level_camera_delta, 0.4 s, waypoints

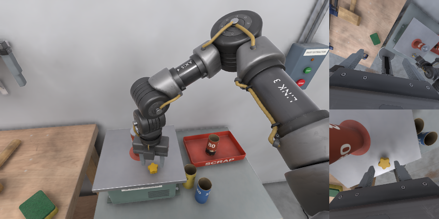R -43 502 343, 0 100 0, 99 0 -13, 56. L -389 172 315, 0 100 0, 93 0 37, 110. Base. Camera 754, 0 61 79, 100 0 0

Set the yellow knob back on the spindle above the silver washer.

R499533500 L500500500 B500500500
